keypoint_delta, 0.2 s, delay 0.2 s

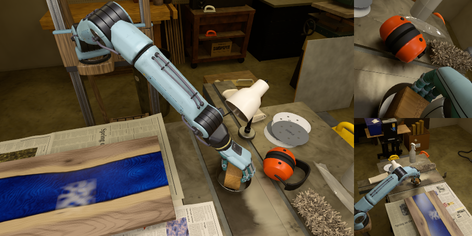R 191 619 438, 0 100 0, 95 0 -30, 47, tips 15 16 124, 21 78 125, 4 78 125, -12 78 122, -28 74 109. Camera 671, -1 66 75, 100 1 0

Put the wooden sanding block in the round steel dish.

R500510500515500496486499505t501516497i500490499m500495499r499497499l500500500
